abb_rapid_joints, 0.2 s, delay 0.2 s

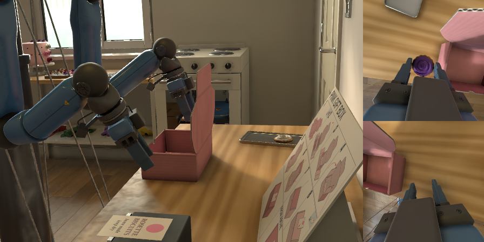R joints 11 -9 131 24 -102 -24, 423 -192 107, 36 34 -87, 41 -89 -17, 43. L joints 2 -12 137 -1 -105 2, 398 233 109, 34 4 -94, 9 -100 -1, 58. Torso joints 623. Base. Camera 819 -1062 435, -32 91 -25, 95 32 -4
T_ROB_R: MoveAbsJ [11.1,-9.1,131.3,24.2,-102.4,-24.0], vmax, fine, tool0;
T_ROB_R: g_MoveTo 42.7;
T_ROB_L: MoveAbsJ [2.2,-11.7,137.0,-1.4,-105.4,2.2], vmax, fine, tool0;
T_ROB_L: g_MoveTo 58.2;
Set_torso [623.2];
Set_base [0.0,0.0,0.0];

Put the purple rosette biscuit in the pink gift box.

T_ROB_R: MoveAbsJ [11.2,-9.2,131.2,24.2,-102.4,-24.1], vmax, fine, tool0;
T_ROB_L: MoveAbsJ [-24.4,-7.7,133.3,-10.1,-107.9,24.6], vmax, fine, tool0;
T_ROB_L: g_MoveTo 55.7;
Set_base [0.1,0.0,0.0];
